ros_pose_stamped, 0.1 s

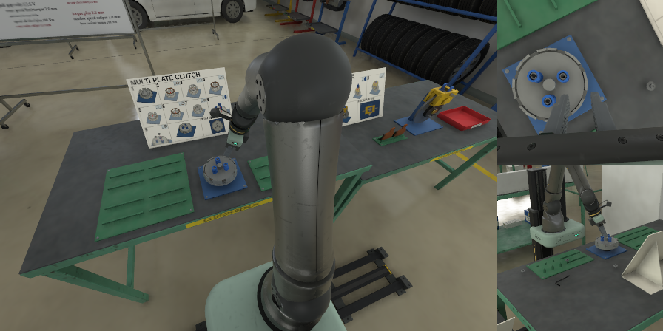R 529 21 116, 23 30 -93, 91 -41 9, 29. Base. Camera 6 124 625, 62 -22 -75, -34 -94 0
pose: {position: {x: 0.5291, y: 0.0215, z: 0.1155}, orientation: {x: -0.820, y: -0.538, z: -0.183, w: 0.064}}
gripper: {position: 0.0287}
base: {forward: 0.0000, left: 0.0000, turn_left: 0.000}

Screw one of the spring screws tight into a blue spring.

pose: {position: {x: 0.5714, y: 0.0062, z: 0.1109}, orientation: {x: -0.707, y: -0.691, z: -0.139, w: 0.049}}
base: {forward: 0.0000, left: 0.0002, turn_left: 0.000}
